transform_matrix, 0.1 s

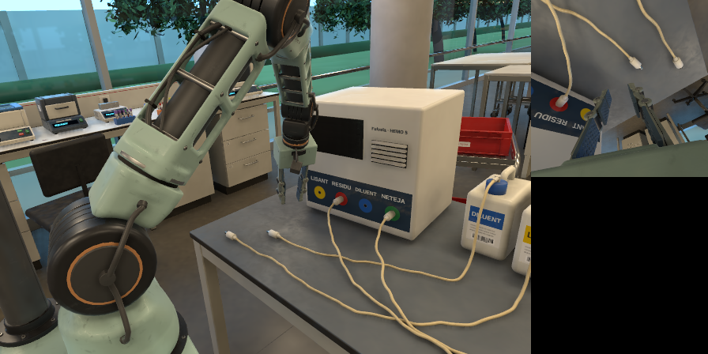R 526 316 131, 12 34 -93, -94 34 1, 37. Base. Camera 18 -403 532, 48 80 -36, 84 -54 -8
matrix: -0.324 -0.939 0.116 0.526 -0.876 0.344 0.338 0.316 -0.358 0.008 -0.934 0.131; gripper: 0.037
base: 0.000 0.000 0.000

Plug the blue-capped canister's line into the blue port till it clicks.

matrix: -0.055 -0.998 0.009 0.499 -0.930 0.055 0.363 0.327 -0.363 0.012 -0.932 0.118
